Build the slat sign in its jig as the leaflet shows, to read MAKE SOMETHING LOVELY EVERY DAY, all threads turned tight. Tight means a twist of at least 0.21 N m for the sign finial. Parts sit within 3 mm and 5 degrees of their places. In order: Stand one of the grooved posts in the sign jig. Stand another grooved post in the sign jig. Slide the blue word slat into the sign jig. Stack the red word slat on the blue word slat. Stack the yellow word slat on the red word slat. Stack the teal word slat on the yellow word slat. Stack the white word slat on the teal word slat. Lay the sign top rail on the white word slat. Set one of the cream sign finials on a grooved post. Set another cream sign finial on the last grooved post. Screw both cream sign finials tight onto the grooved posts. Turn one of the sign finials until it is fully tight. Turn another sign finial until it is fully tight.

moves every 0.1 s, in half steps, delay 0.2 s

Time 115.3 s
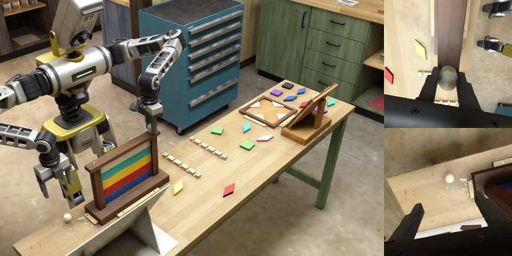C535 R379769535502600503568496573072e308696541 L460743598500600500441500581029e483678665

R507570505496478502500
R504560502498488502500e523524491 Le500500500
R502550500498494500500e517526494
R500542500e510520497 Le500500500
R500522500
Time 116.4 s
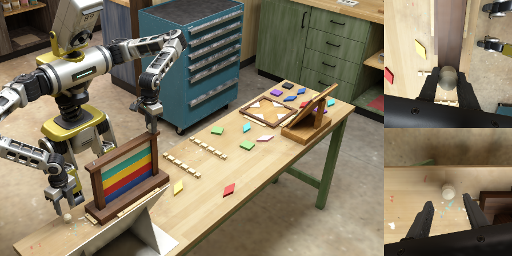C535 R381793537500600500551500586050e317703537 L460743598500600500441500581029e483678665

R502552500
R500544500
R500532500
R500518500
hold
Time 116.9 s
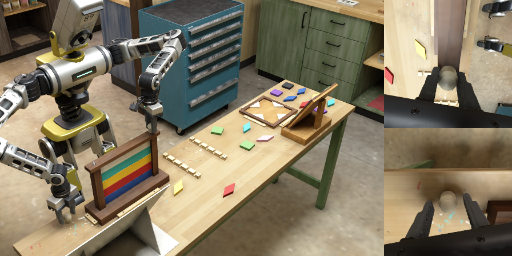C535 R381806537500600500551500586050e323708535 L460743598500600500441500581029e483678665

hold
R500498500500500500470
hold
R500500500
hold
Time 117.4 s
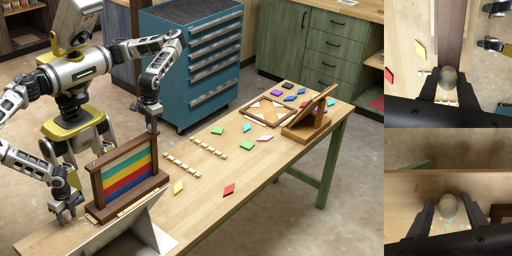C535 R381808537500600500551500586039e324709535 L460743598500600500441500581029e483678665

hold
hold
R500476500
R500448500
R500428500
R500418500
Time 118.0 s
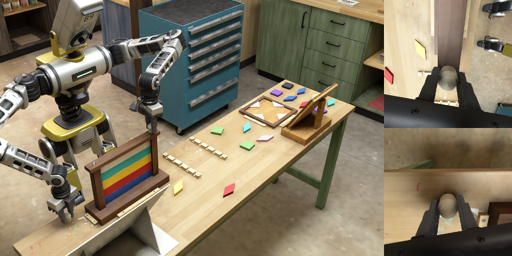C535 R381805537500600500551500586029e323708535 L460743597500600500441500581029e483678665

R498416496500498500500
R497416494500494500500
R501404494502492502500e477472509 Le500500500
R510390497502490502500
R528380505500490502500
